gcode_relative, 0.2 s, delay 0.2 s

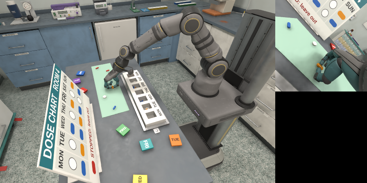R 559 -156 1, 0 0 -100, 100 3 0, 5, tips 15 25 91, 16 48 92, 6 37 62. Base. Camera 607 486 536, -22 -71 -67, -95 31 -2

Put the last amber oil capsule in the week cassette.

G91 G1 X-0.2 Y0.0 Z0.3 A0.0 B0.0 C0.0 S0.3
M100 (thumb) 0.5 0.2 -2.1
M100 (index) 0.3 -0.6 -2.4
